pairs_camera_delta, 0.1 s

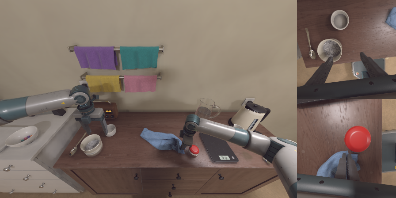R 242 339 695, 0 82 58, -27 56 -78, 4. L -299 194 585, 0 82 57, 100 0 0, 89. Base. Head 0 35. Camera 802, 0 -82 -58

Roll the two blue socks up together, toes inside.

R: position x=-1 y=-2 z=+0 rotation rx=-0.1 ry=-0.2 rz=-0.2 grip=+1 | L: position x=+0 y=+0 z=+0 | base forward=+0 left=+0 turn_left=+0.0 | head pan=-0.1 tilt=+0.0
